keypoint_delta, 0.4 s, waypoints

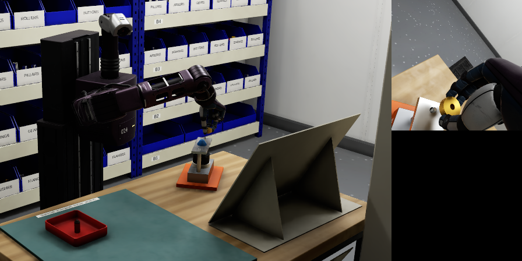R 64 614 1886, 1 100 0, 49 0 87, 19, tips 13 21 105, 20 53 105, 5 51 106, -9 35 47, -18 35 43. Base. Camera 759, 1 31 95, 100 -4 0

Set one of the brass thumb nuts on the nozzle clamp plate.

R493508502505500514491500488t501518495i498491497m499491496r500499500l501499501 B500500500
